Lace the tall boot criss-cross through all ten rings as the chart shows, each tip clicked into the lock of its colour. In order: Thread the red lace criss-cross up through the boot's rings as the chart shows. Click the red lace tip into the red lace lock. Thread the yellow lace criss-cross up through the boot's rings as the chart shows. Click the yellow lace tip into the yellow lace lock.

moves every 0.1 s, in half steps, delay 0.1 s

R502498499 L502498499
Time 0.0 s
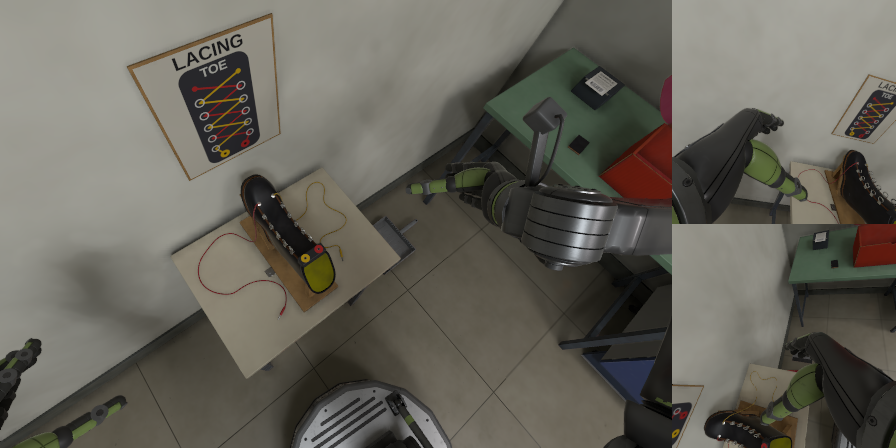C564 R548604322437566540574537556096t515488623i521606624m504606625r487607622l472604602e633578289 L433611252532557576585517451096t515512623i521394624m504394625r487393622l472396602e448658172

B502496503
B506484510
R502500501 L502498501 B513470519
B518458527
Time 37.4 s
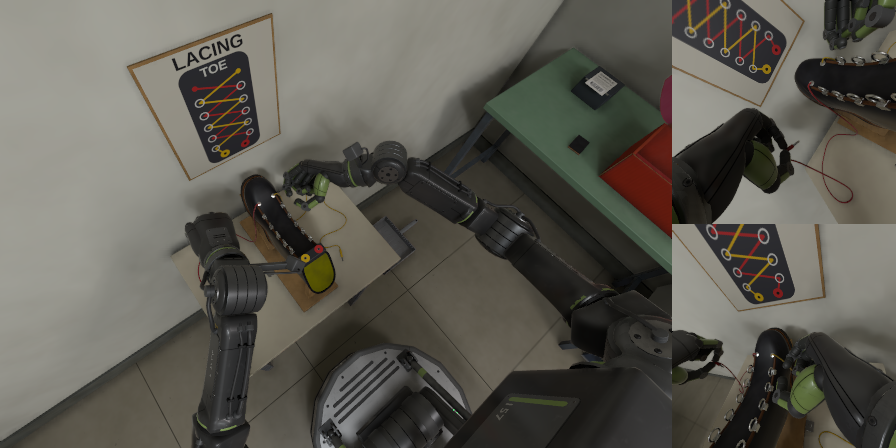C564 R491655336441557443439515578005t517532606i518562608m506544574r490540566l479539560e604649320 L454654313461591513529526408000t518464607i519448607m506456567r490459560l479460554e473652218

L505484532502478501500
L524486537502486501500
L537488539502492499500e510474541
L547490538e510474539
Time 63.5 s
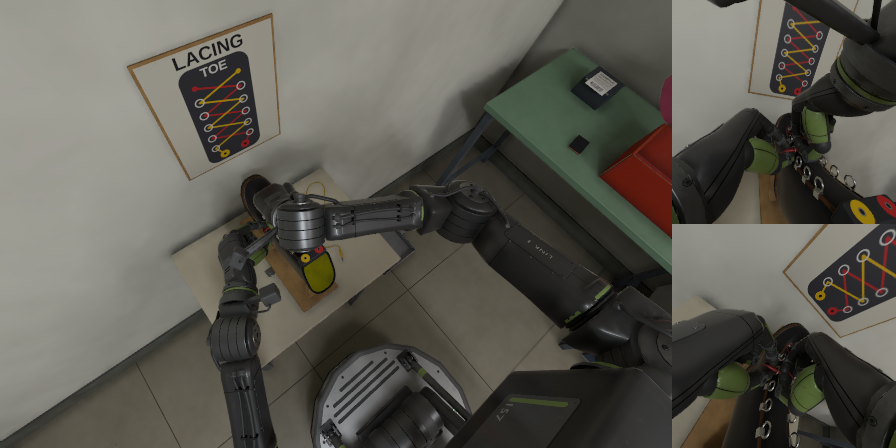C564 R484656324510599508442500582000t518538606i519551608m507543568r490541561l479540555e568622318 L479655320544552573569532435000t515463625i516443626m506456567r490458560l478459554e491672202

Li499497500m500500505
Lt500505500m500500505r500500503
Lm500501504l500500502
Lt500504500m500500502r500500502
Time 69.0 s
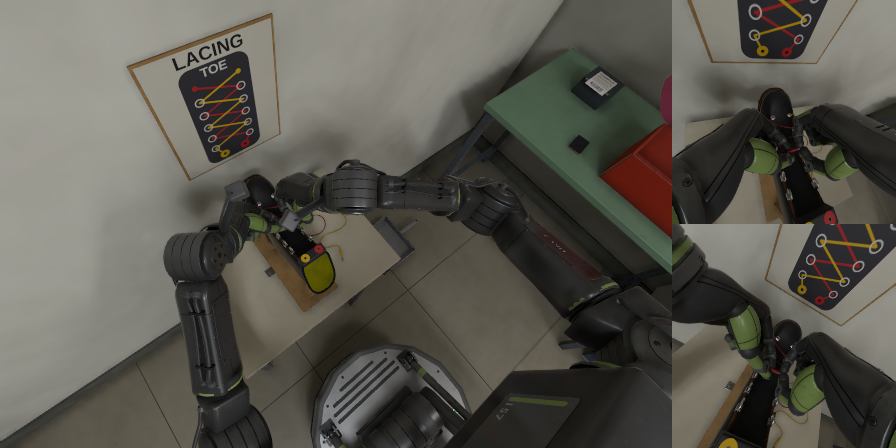C564 R491652325487598485438504578000t517538607i520551608m507544567r490542560l478541555e585629325 L485649321573566519554463424000t515462625i516444626m506456574r490460566l479461560e477649229

Lm500500498r500500498l500500498
hold
hold
Rt501502499i500498499 Lt501496498i501504498m500500499r500500499l500500499
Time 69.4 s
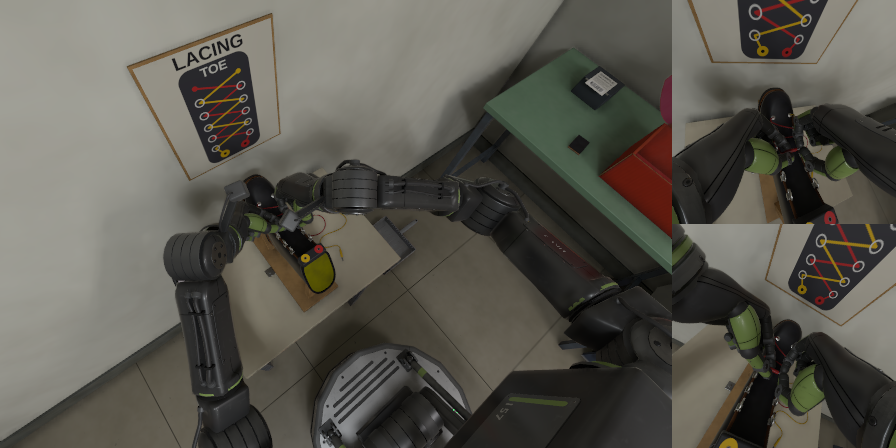C564 R491652325487598485438504578000t517538607i520551608m507544567r490542560l478541555e585629325 L485649321573566519554463424000t515462625i516445626m506456572r490460564l479461558e477649229

Rt500501500i500499500 Lt501495498i501505498m500500498r500499498l500499498
Rt500499500i500501500 Lt500493498i501506498m500500497
Rt500496500i500503500 Lm500500497r500499497l501499498
Rt500492501i499510500m500500502r500500502l500500501 Lt500495499
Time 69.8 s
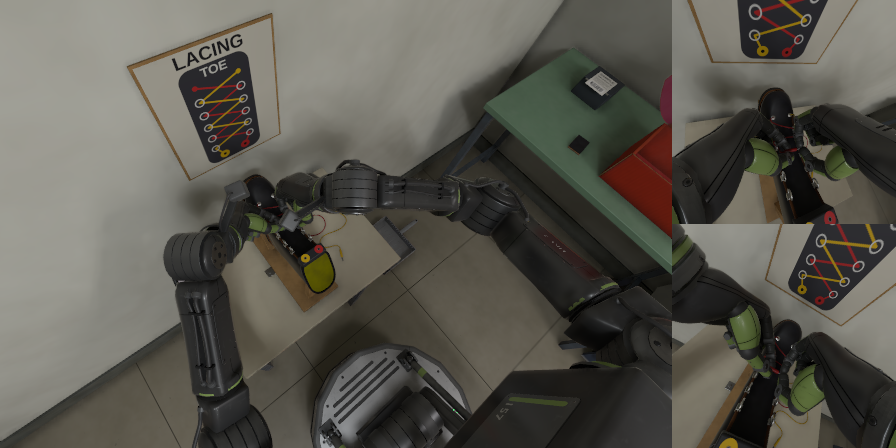C564 R491652325487598485438504578000t518538607i520551608m507544567r490542560l478541555e585629325 L485649321573566519554463424000t515462624i516445626m507456570r490459562l478460556e477649229

Rt500495500m500499504l501499503
Ri499507500m500499505l501498503
Rm500500504r500500502l501499503
Ri499501500r500500502l500500502
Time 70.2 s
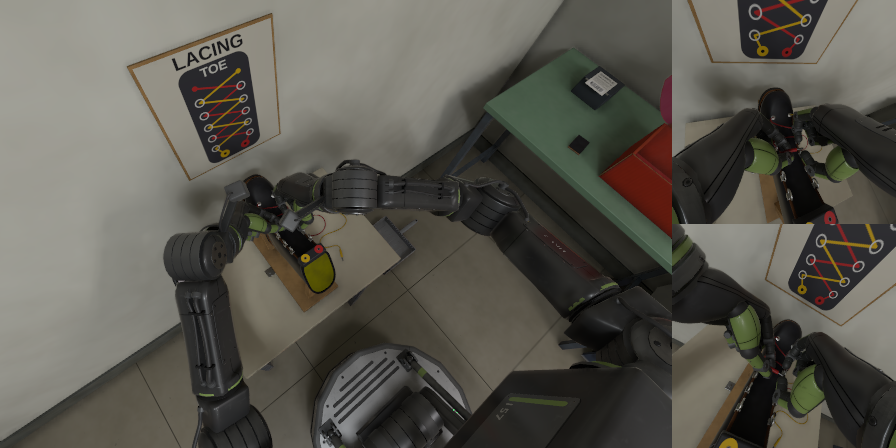C564 R491652325487598485438504578005t517532607i519561608m507543571r490542562l479540557e585629325 L485649321573566519554463424000t515462625i516445626m507456569r490459561l479460555e477649229

Rm499500502r500500502l500500502
hold
R504498499r500499501
R506498500499500502500r500499501
R509500503497500505500e514500506 L502496499497500503500
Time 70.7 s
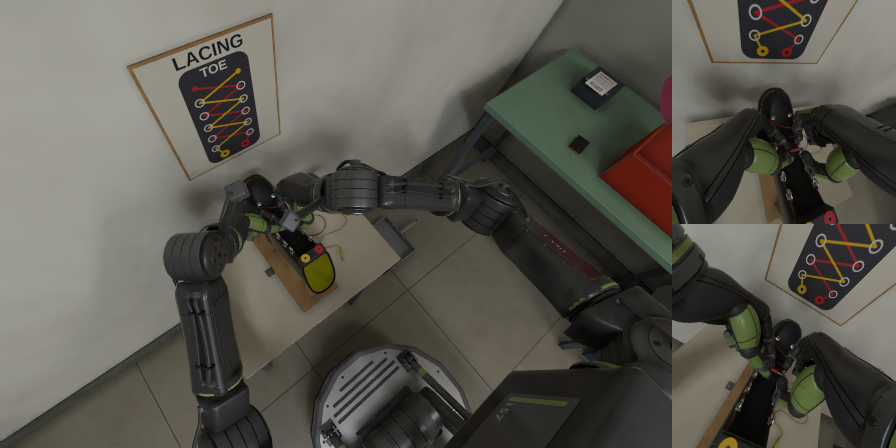C564 R491652325487598485438504578005t517532607i518562608m506543574r490541565l478539560e585629325 L485649321573566519554463424000t515462625i516445626m507456569r490459561l479460555e477649229

R512502507495500506500r500499501 L504494499492498509500
R517504507491500511500 L506492498488498514500
R518510505485500519500 L508492498484496517500
R521516506480502525500 L510492499479494521500e482458518
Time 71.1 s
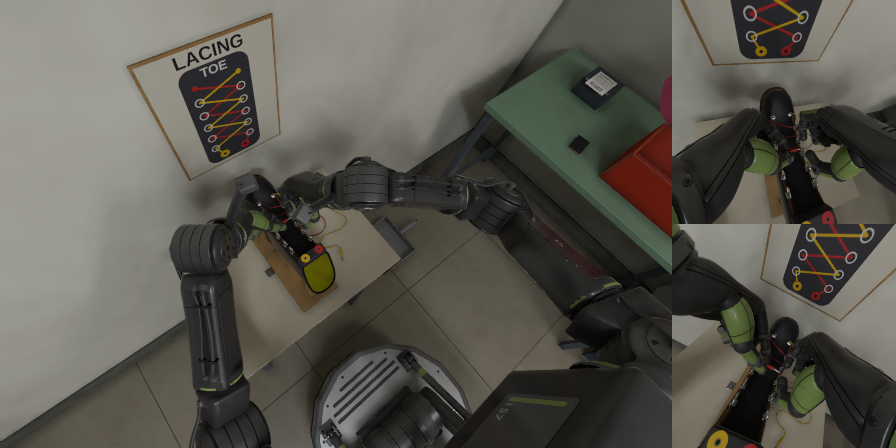C564 R493653326480596479437504578006t517532607i518562608m506543574r490540566l478539560e590631326 L485649321567572516557462427000t515462625i516445626m507456569r490459561l479460555e476647230

R520518504477502528500 L510490499475494526500e479444521
R518516503478500525500 L508492498475494526500e485444525
R513514502482500522500 L510494497476494524500e491448526
R511510501486500517500 L505500496480496518500e493458519
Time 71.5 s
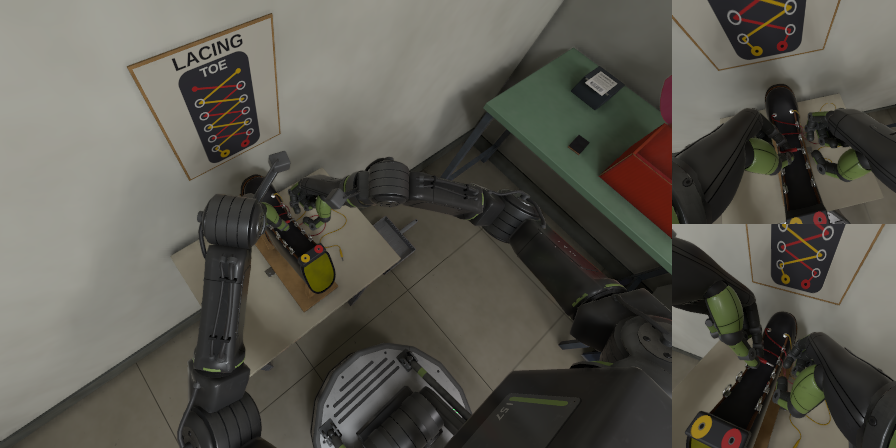C564 R497656327463586465437504578006t517532607i518562608m506543574r490540566l478539560e602639326 L487648321553585505568461437000t515462625i516445626m507456569r490459561l479460555e473636235

R506506500491500511500 L503502497488496514500
R502502499495500506500 L501506496492498509500e497484503
L501506496
L499502496
